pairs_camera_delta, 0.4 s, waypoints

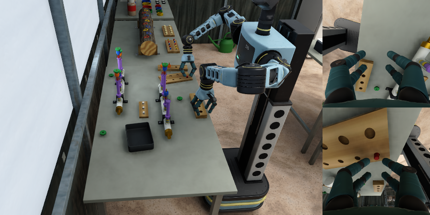R 175 -217 1707, 2 98 20, 100 -4 8, 25, tips 19 -21 131, 19 21 131, -19 20 131, -19 -20 131. L 206 12 1289, -2 80 60, -94 18 -28, 46, tips 18 31 131, 19 -31 131, -19 -31 131, -19 31 131. Base. Camera 904, 2 -79 -61

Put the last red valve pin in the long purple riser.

R: position x=+0 y=+7 z=+7 rotation rx=+0.1 ry=+0.0 rz=+0.1 grip=-15 thumb thumb_x=+0 thumb_y=+9 thumb_z=+0 index index_x=+0 index_y=-8 index_z=+0 middle middle_x=+0 middle_y=-8 middle_z=+0 ring ring_x=+0 ring_y=+8 ring_z=+0 | L: position x=+0 y=+0 z=+0 rotation rx=+0.1 ry=+0.0 rz=+0.0 grip=+1 thumb thumb_x=+0 thumb_y=+0 thumb_z=+0 index index_x=+0 index_y=+0 index_z=+0 middle middle_x=+0 middle_y=+0 middle_z=+0 ring ring_x=+0 ring_y=+0 ring_z=+0
